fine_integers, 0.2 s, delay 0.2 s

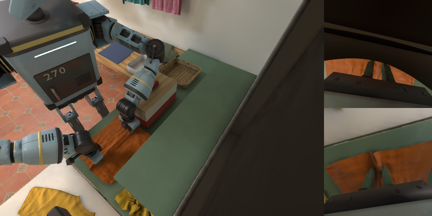R 434 -128 13, 0 0 -100, -99 -14 0, 21. L 411 103 13, 0 -1 -100, 99 14 0, 20. Base. Camera 872 -122 817, -44 45 -78, 70 71 1
43441,-12823,1313,-23689,20604,5,2089,41050,10256,1318,20518,23736,-81,2044,0,0,0

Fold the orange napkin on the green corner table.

43535,-12928,1114,-23678,20612,15,1481,41009,10273,1119,20550,23760,-160,1523,1,-7,-3
